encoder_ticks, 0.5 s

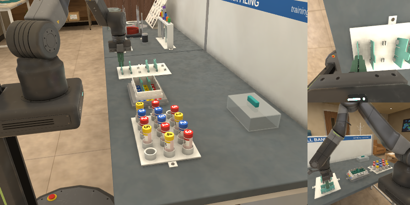R joints -65 57 83 0 40 -26, 342 452 51, 0 0 -100, 100 1 0, 2. Torso joints 525. Base. Camera 288 -889 502, 14 88 -46, 98 -18 -3
1309,2695,2991,2050,2506,1757,2,525,0,0,2048

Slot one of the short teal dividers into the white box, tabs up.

1312,2621,3005,2043,2562,1775,0,525,0,0,2048
